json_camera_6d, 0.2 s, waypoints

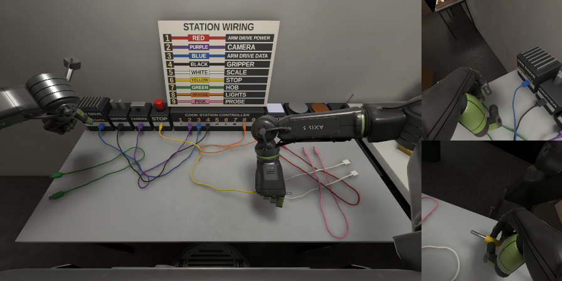R 203 169 520, 28 62 73, -11 78 -62, 0, tips 18 35 106, 19 56 108, 7 44 68, -10 40 60, -21 40 54. L -414 -56 537, 4 31 95, 100 5 -6, 11, tips 17 -29 106, 17 -66 108, 7 -44 74, -10 -40 66, -21 -39 60. Base. Head 0 51. Camera 1412, 0 -62 -78
{"right": {"position": [0.203, 0.169, 0.520], "rotation": [0.954, -0.094, -0.284, -0.107, 0.779, -0.617], "gripper": 0.000, "thumb": [0.018, 0.035, 0.106], "index": [0.019, 0.056, 0.108], "middle": [0.007, 0.044, 0.068], "ring": [-0.010, 0.040, 0.060], "little": [-0.021, 0.040, 0.054]}, "left": {"position": [-0.414, -0.056, 0.537], "rotation": [0.061, -0.951, 0.303, 0.997, 0.046, -0.058], "gripper": 0.011, "thumb": [0.017, -0.029, 0.106], "index": [0.017, -0.066, 0.108], "middle": [0.007, -0.044, 0.074], "ring": [-0.010, -0.040, 0.066], "little": [-0.021, -0.039, 0.060]}, "base": [0.000, 0.000, 0.000], "head": [0.001, 0.897]}

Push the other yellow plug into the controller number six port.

{"right": {"position": [0.169, 0.102, 0.543], "rotation": [0.893, -0.450, 0.012, 0.374, 0.725, -0.578], "gripper": 0.000, "thumb": [0.020, 0.050, 0.097], "index": [0.022, 0.041, 0.099], "middle": [0.007, 0.044, 0.065], "ring": [-0.010, 0.041, 0.058], "little": [-0.021, 0.040, 0.053]}, "left": {"position": [-0.414, -0.055, 0.537], "rotation": [0.064, -0.948, 0.312, 0.997, 0.048, -0.058], "gripper": 0.010, "thumb": [0.018, -0.028, 0.106], "index": [0.017, -0.066, 0.108], "middle": [0.007, -0.044, 0.074], "ring": [-0.010, -0.040, 0.065], "little": [-0.021, -0.039, 0.060]}, "base": [0.000, 0.000, 0.000], "head": [0.005, 0.897]}
